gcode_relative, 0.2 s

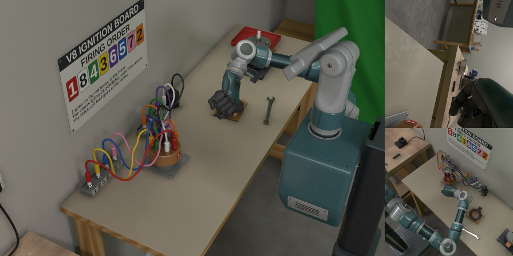R 442 -187 171, 54 58 -61, -74 67 -1, 12, tips 17 28 106, 18 66 108, 7 43 74, -10 41 66, -21 39 59. Base. Camera -128 1003 1209, 36 -68 -64, -88 -48 0

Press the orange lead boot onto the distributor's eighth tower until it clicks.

M2
